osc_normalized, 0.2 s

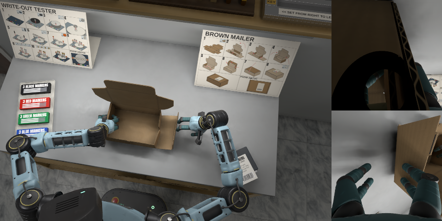R 495 -250 889, 0 50 -87, 0 87 50, 64, tips 19 -40 131, 19 40 131, -19 40 131, -19 -40 131. L 490 115 847, 59 4 -81, -4 100 2, 4, tips 18 9 129, 19 -11 128, -19 -12 128, -19 9 128. Base. Camera 122 -240 2165, 33 7 -94, 17 -99 -2

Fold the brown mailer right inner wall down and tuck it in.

[-0.001, 0.159, 0.079, 0.085, 0.009, 0.010, -0.16, 0.000, 0.000, 0.000, 0.000, 0.000, 0.000, 0.000, 0.000, 0.000, 0.000, 0.000, 0.000, 0.000, 0.000, 0.000, 0.000, 0.000, 0.000, 1.00, 0.000, 0.000, 0.000, 0.000, 0.000, 0.000, 0.000, 0.000, 0.000, 0.000, 0.000, 0.000, 0.000, 0.000, 0.000]
